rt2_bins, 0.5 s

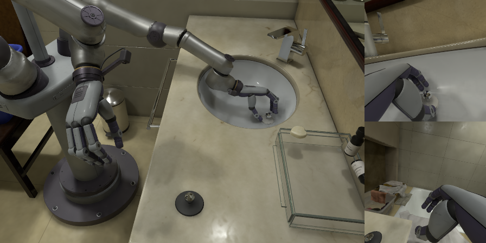R 567 -402 955, 47 -17 -87, 7 -97 23, 45, tips 17 21 137, 25 82 138, 5 83 138, -15 83 133. L 854 201 657, 57 -20 -79, -73 -57 -38, 48, tips 17 -19 137, 25 -83 138, 6 -83 138, -15 -82 133. Camera 859 -717 1409, -28 68 -68, 93 37 -1

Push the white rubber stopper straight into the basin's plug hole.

0 128 128 128 128 128 128 146 128 128 128 128 128 128 128 128 128 128 128 128 129 128 135 128 128 128 95 128 134 128 129 121 129 128 120 128 127 119 128
